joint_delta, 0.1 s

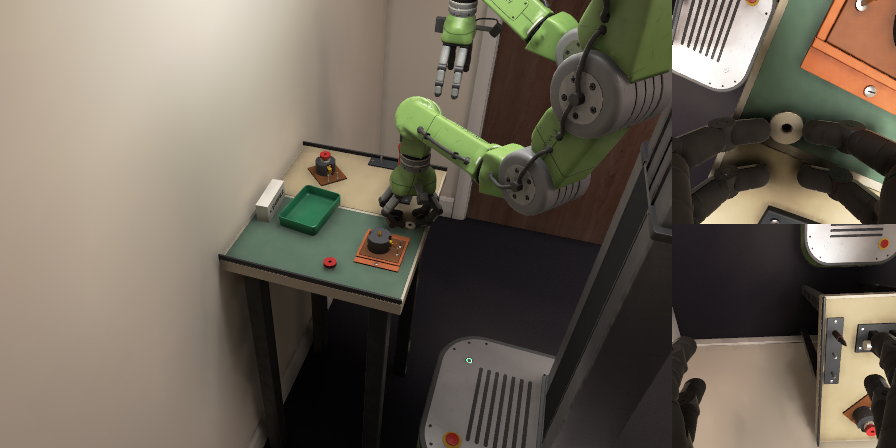R joints 27 -41 61 95 115 154 -2, 325 -324 204, 0 0 -100, 0 100 0, 126, tips 18 -74 147, 18 74 147, -18 74 147, -18 -74 147. L joints -42 -5 13 79 147 105 34, 338 -31 -3, 0 0 -100, 91 42 0, 20, tips 18 19 130, 18 -17 130, -18 -18 130, -18 18 130. Torso joints 829. Base. Camera 168 885 761, 27 -72 -64, -94 -34 0

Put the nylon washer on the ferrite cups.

L500501499499501499501495t500499501i500502501m500504501r500496501 B500500500
